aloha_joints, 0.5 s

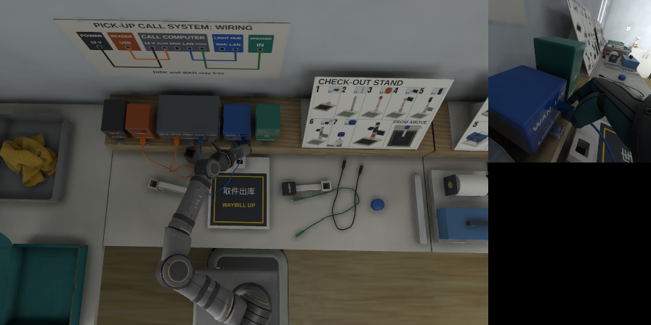R joints -66 68 -75 91 25 36 106, 614 33 135, 61 -1 -79, 5 -100 5, 1, tips 10 32 102, 13 52 106, 6 38 53. Torso joints 521. Base. Camera 272 22 1314, 22 0 -98, 1 -100 0
[-1.150, 1.192, -1.317, 1.586, 0.431, 0.624, 1.856, 0.01, 0.010, 0.032, 0.102, 0.013, 0.052, 0.106, 0.006, 0.038, 0.053, 0.521, 0.000, 0.000, 0.000]

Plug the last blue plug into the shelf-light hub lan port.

[-1.153, 1.175, -1.314, 1.613, 0.432, 0.589, 1.835, 0.00, 0.018, 0.064, 0.083, 0.022, 0.012, 0.080, 0.006, 0.038, 0.053, 0.521, 0.000, 0.000, 0.000]
